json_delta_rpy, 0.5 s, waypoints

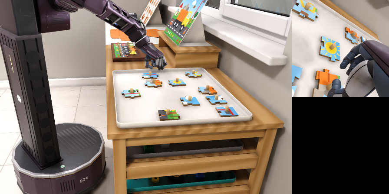R 237 -535 803, 1 0 -100, 51 -86 1, 12, tips 15 22 90, 15 57 92, 6 36 62, -8 34 56, -18 32 50. Base. Camera -492 -1239 1161, 63 65 -43, 73 -69 2

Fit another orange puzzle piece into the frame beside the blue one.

{"arm": {"position": {"x": -16.5, "y": -8.8, "z": -24.0}, "rotation": {"roll": 0.2, "pitch": 0.5, "yaw": -17.6}, "grip": 0.16, "thumb": {"thumb_x": 0.0, "thumb_y": -0.1, "thumb_z": -0.1}, "middle": {"middle_x": 0.0, "middle_y": 0.0, "middle_z": 0.1}, "ring": {"ring_x": 0.0, "ring_y": 0.2, "ring_z": -0.7}, "little": {"little_x": 0.4, "little_y": 0.2, "little_z": -0.5}}, "base": {"forward": -0.1, "left": -0.1, "turn_left": 0.0}}
